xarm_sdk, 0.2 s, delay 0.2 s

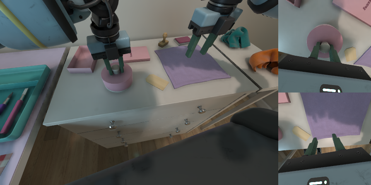R 470 -311 934, 1 1 -100, -1 -100 -1, 50. L 522 -29 884, 0 -1 -100, 1 -100 1, 30. Base. Head -18 55. Camera 228 -22 1143, 55 -18 -82, -31 -95 0
right.set_servo_cartesian([470.0, -311.2, 933.9, -179.5, -0.5, -0.6])
right.set_gripper_position(383)
left.set_servo_cartesian([522.0, -29.4, 884.3, 179.7, -0.3, 0.3])
left.set_gripper_position(235)
base.move(0.0, 0.0, 0.0)
head.move(-18.0, 55.0)

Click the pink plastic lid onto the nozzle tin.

right.set_servo_cartesian([470.1, -311.1, 933.9, -179.5, -0.5, -0.6])
left.set_servo_cartesian([522.0, -29.4, 888.9, 179.4, 0.0, 0.3])
left.set_gripper_position(2)
